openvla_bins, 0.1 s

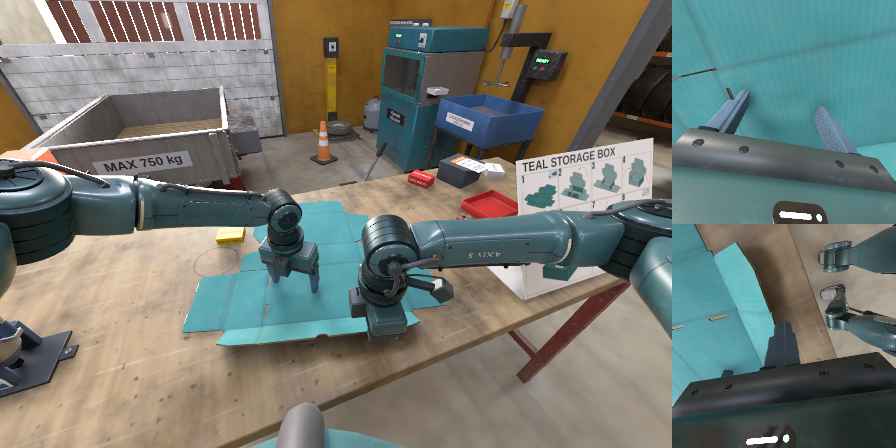R 66 190 458, 1 78 63, 11 62 -78, 0. L -94 132 601, 2 75 66, 95 18 -24, 86. Base. Head -6 38. Camera 487, 0 -79 -61

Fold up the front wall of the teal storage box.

128 121 130 138 127 129 0 128 128 128 128 128 128 199 128 128 128 128 128
